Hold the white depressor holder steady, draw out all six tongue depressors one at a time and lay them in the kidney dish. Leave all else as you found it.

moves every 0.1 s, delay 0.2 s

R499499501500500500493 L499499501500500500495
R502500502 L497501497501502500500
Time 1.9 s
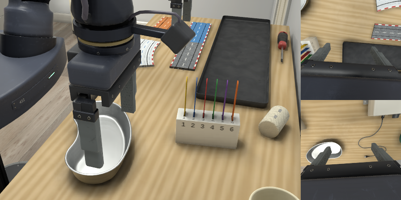C534 R487575342500600500471500404110e417498371 L520581455500600500529500596110e461496501

R506500505500499499483 L494503490503506499491
R511501508501497497500 L492505486505510499500
R513501510502494495481 L492504487507514498497
R514501510503492494500 L494504490509517498500
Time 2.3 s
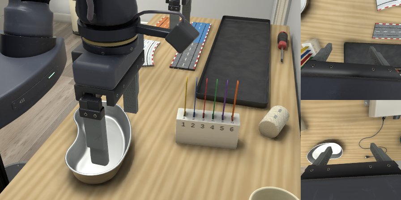C534 R490575344502600501473501404093e418498371 L518583452501600504536496593101e462497498

R513501510503491493493 L494503491509518498500
R512501509503491492500 L495503492510519498500
R511501509503491493492 L495503493510518497494
R511500509504491493500 L496503492509518497500
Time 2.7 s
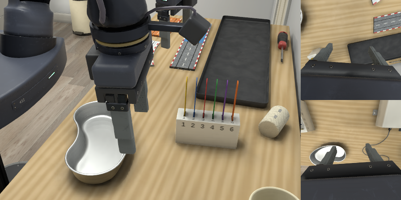C534 R496576347511599505485507401079e418499370 L516584448506599516558484580098e462498492

R511501509504491493493 L496502492509518498500
R511501509503491492500 L496502492509518498500
R511501509503491492493 L496502492509518498495
R511500509503491492500 L496503492509517498500
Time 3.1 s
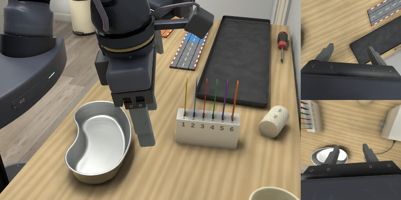C534 R501577350519597512499513401064e417500368 L514586444515595526575472559092e461499486

R511500509504491493493 L496502491509518498497
R511500510504491493500 L496503491510518498500
R511501510503491493493 L496502491510518497497
R511500510503491492500 L497502491509518497500
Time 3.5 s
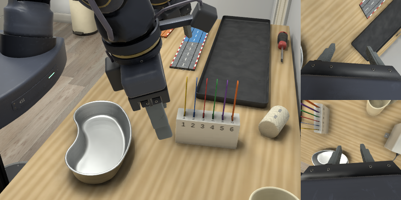C534 R506578354527594520513517402050e417501365 L513587440525591533586463535084e460499481

R511500510503491492492 L497502491509518498497
R510500510504491492500 L497503491509518498500
R510501509503491493493 L497503491509518498497
R510500510503491493500 L496502490509518498500
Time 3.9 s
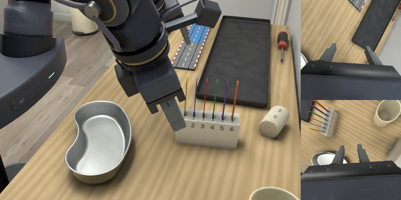C534 R510578357534590528527519406035e418504363 L512588436537585537590457506078e458500476

R511500510503491492493 L497502490509518498497
R511500510504491492500 L497502490509518497500
R510500510504491493493 L497503490509518497497
R510500510503491493500 L497503490509518498500
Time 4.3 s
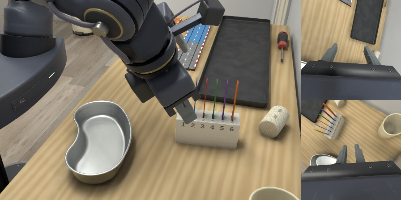C534 R515579361539584537541520411021e419507359 L511589432550579536587456478072e456501472

R510500510503492493500 L497502490509518498500
R510500510503491492500 L497502490509518498500
R509500510504491492500 L496502490509518498500
R509500510503491492500 L497503489509518498500
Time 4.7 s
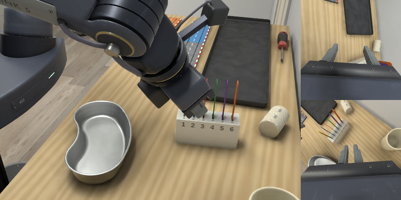C534 R519579364542578546554519418014e421511356 L510591427561572532576458451069e454501468

R510500511503491493500 L497503488509518497500
R510500511503491493500 L497503489510518497500
R509501510504491493500 L497503489509518498500
R509500511504491492500 L496503489509518498500
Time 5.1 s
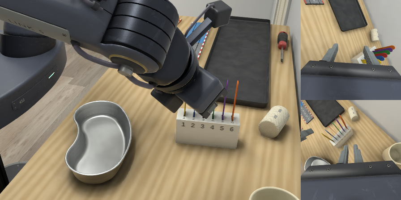C534 R524580369543571556567516428014e424517353 L509592422572565523556465425069e451502465

R509500510503491492500 L496503489509517498500
R508500510503491493500 L497504489509518498500
R508501511503491493500 L497504488509518498500
R508501511504492493500 L497504488509518498500
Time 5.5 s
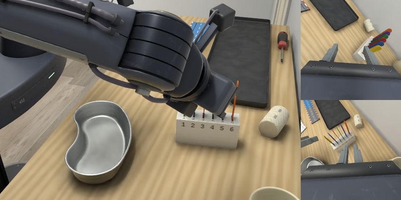C534 R528580372543564564577512437014e428523350 L507594417578562514537473411069e450502463

R509500511504491493500 L496504488509518498500
R508501510503491493500 L497504488509518498500
R508501512503491492500 L497504488509518498500
R508502513503492493500 L498505488509518498500
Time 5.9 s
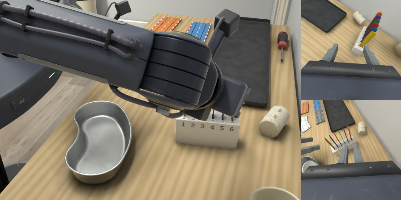C534 R532581375540557572585507448014e433531349 L506596412581558501512485402069e449502462

R509503514503493494500 L498507487509517498500
R509504513502495495500 L500509487507515498500
R506504510501497497500 L502511488505511498500
R503502507 L503509492503506499500
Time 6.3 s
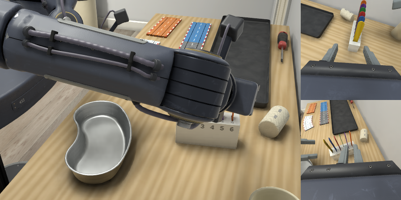C534 R535582380537551578590501457014e438537350 L506599406582556489488497401069e449504460

hold
R500499502500500500500
hold
hold
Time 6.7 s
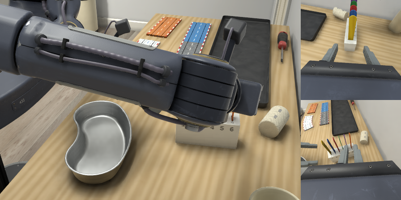C534 R536583382537550578591500458014e439538350 L507601404582556486483500401069e450506458

hold
hold
hold
R498498502 L499498502
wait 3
L507507500e509507498
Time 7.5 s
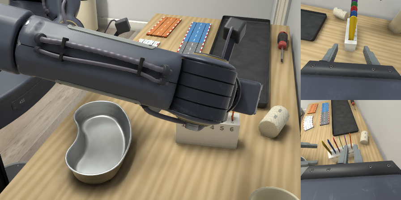C534 R536583382537550578591500458014e439538350 L507601404582556486483500401069e450505458

R499499502 L515516499500501500500
L523524498
L525526497
L524525498
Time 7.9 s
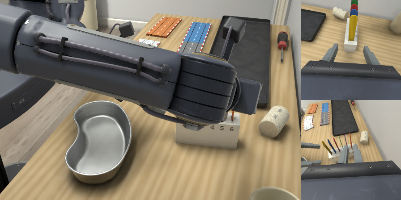C534 R536583382537550578591500458014e439538350 L511605403581556486482500402069e454510456

L519520499
L512513499
L508508500
L504503500
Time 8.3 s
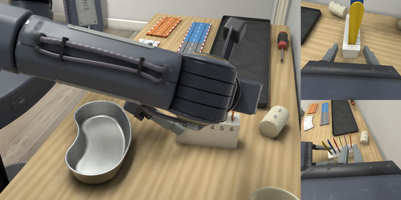C534 R536583382537550578591500458014e439538350 L520615402581556486482500402069e459518452

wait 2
L499499501500500500460
L499499501500500500460
L499499501500500500460
hold
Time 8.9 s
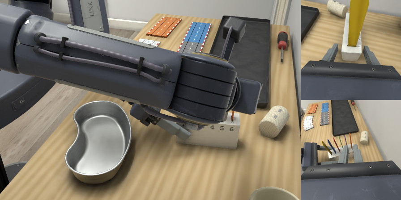C534 R536583382537550578591500458014e439538350 L521617401581556485482500402069e460519452

L500499501499500500460
L500499501499500500460
L500499501500500500490
L499499501500500499490
